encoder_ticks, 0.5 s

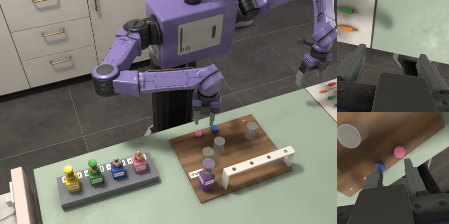R joints 94 46 92 115 -48 -115 140, 439 -136 957, 0 -1 -100, -54 -84 1, 42. L joints 152 69 31 117 -42 -101 67, 433 338 982, 0 0 -100, 0 -100 0, 94. Torso joints 712. Base. Camera 1214 -629 1971, -62 28 -73, 41 91 0
3117,2575,3095,3355,1507,742,3637,42,3783,2837,2402,3378,1573,902,2813,94,712,0,0,2048

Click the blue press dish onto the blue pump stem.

3086,2477,3080,3328,1448,788,3678,42,3789,2835,2395,3378,1574,906,2811,94,712,0,0,2048
